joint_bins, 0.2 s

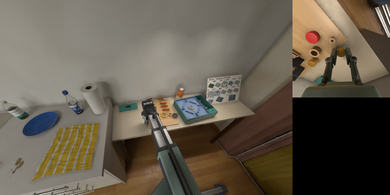R joints -64 89 78 78 0 -89 -44, 319 555 50, 0 0 -100, -95 -31 0, 25. Torso joints 596. Base. Camera 10 231 789, 48 53 -70, 74 -67 0

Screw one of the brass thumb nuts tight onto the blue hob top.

138 134 127 127 128 121 86 0 128 128 128 128
